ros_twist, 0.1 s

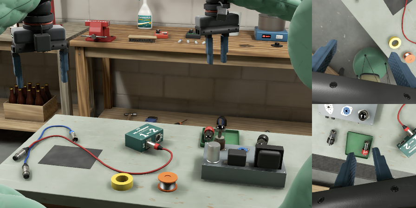R 667 -294 304, -6 -4 -100, 36 93 -6, 29. L 753 175 300, 3 0 -100, -13 -99 0, 90. Camera -113 459 578, 76 -54 -36, -57 -82 1

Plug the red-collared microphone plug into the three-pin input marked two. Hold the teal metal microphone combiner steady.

right_twist: {linear: {x: 0.039, y: 0.032, z: -0.016}, angular: {x: 0.00, y: 0.08, z: -0.70}}
right_gripper: {position: 0.029}
left_twist: {linear: {x: 0.028, y: -0.094, z: -0.046}, angular: {x: -0.01, y: -0.07, z: -0.25}}
left_gripper: {position: 0.090}
